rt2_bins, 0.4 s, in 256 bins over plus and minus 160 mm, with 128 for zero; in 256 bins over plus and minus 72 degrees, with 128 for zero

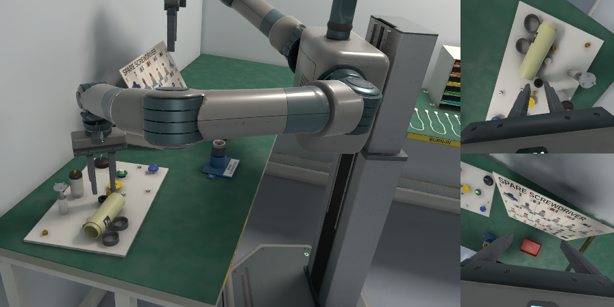R 508 -362 326, 0 0 -100, 0 -100 0, 128. L 660 143 59, -1 -1 -100, 95 33 -1, 36. Camera 440 1066 701, -10 -87 -49, -99 7 8

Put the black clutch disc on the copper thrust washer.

0 128 128 128 128 128 128 0 128 128 127 128 128 128 183
